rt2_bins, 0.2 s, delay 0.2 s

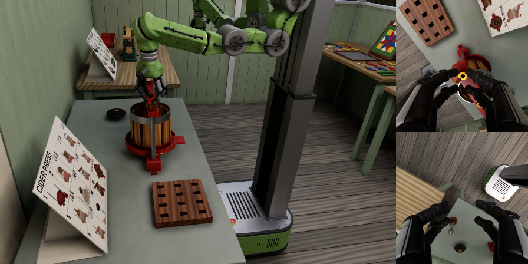R 261 -531 345, 0 0 -100, -53 85 0, 50, tips 18 -33 146, 18 33 146, -18 33 147, -18 -33 146. L 586 260 327, -5 -9 -99, 87 -49 0, 12, tips 19 14 146, 18 -14 146, -18 -14 146, -18 14 146. Base. Camera 648 1308 765, -20 -85 -48, -98 20 6

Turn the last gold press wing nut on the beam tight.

0 128 128 128 128 128 128 153 128 128 128 128 128 128 128 128 128 128 128 128 128 131 129 115 129 202 231 128 128 128 128 128 128 128 128 128 128 128 128 128 128 128
